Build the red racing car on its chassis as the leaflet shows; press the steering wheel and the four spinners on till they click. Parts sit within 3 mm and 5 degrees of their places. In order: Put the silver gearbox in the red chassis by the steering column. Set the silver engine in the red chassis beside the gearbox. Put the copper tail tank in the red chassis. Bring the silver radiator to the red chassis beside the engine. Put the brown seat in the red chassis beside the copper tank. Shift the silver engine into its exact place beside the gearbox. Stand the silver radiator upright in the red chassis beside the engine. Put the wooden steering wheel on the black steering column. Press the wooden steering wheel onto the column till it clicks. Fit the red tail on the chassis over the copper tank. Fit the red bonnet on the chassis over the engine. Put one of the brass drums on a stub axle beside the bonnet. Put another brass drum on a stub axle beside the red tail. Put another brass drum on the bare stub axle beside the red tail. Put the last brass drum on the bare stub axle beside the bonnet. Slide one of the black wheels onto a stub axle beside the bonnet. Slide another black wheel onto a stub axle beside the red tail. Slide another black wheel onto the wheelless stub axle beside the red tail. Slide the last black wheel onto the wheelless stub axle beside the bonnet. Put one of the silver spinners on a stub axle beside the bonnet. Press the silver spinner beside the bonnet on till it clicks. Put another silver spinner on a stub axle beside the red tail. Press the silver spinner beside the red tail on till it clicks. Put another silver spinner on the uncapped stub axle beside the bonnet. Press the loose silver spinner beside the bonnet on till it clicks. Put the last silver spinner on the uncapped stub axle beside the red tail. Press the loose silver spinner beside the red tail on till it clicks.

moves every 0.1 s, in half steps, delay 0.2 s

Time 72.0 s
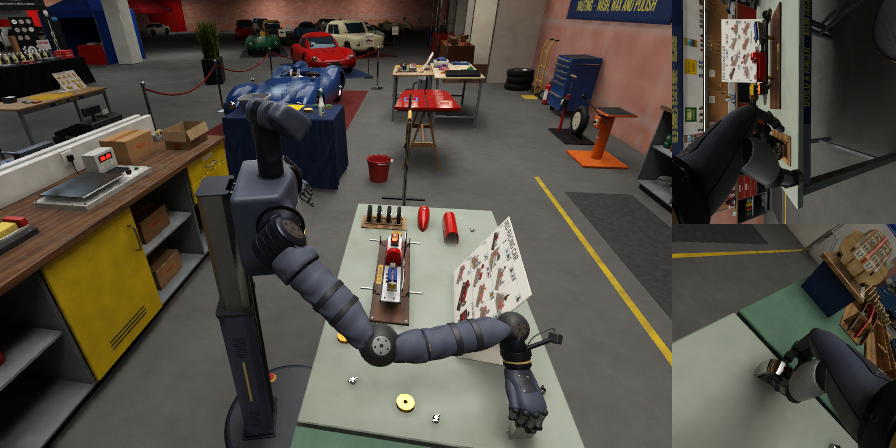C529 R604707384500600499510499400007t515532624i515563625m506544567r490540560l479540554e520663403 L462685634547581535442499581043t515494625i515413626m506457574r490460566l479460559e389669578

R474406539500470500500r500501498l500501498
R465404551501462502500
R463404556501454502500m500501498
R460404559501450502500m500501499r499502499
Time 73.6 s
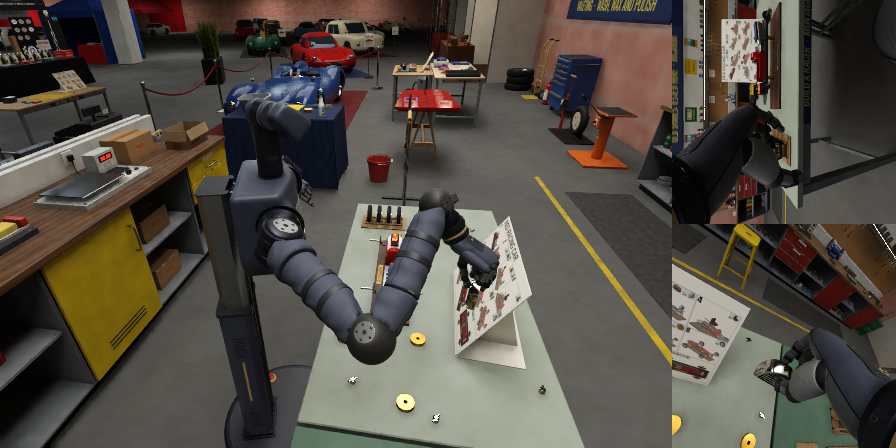C529 R577638424501600500591499459007t515532624i515563625m507545563r490543556l478542551e513634380 L462685635547581535442499581043t515494625i515413626m506457574r490460566l479460559e389669578

hold
hold
R501498502
hold
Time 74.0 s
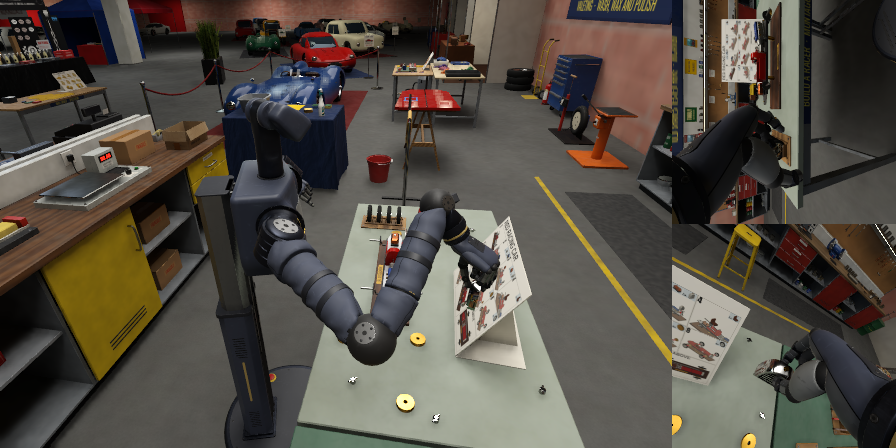C529 R577638424501600500591499459007t515532624i515563625m507545563r490543556l478542551e513634380 L462685634547581535442499581043t515494625i515413626m506457574r490460566l479460559e389669578

hold
hold
hold
B500500495
B500500487
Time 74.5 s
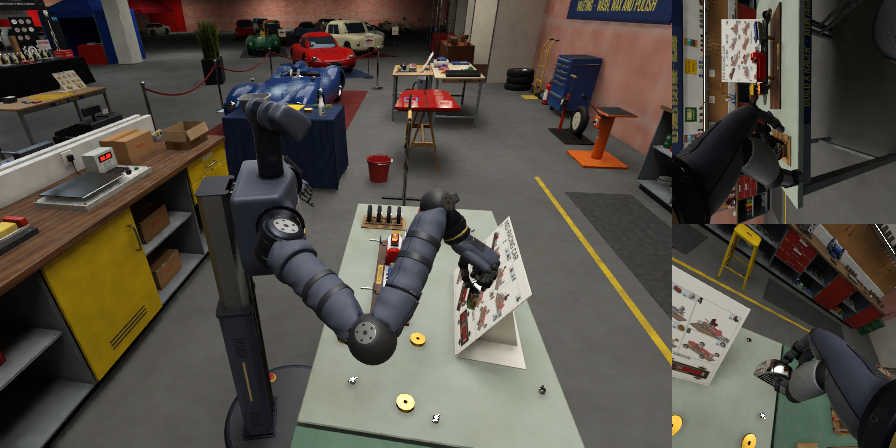C529 R577638424501600500591499458007t515532624i515563625m507545563r490543556l478542551e513634380 L462685634547581535442499581043t515494625i515413626m506457574r490460566l479460559e389669578

B500500477
R499500496 B500500468
L502500499 B500500459
B500500451
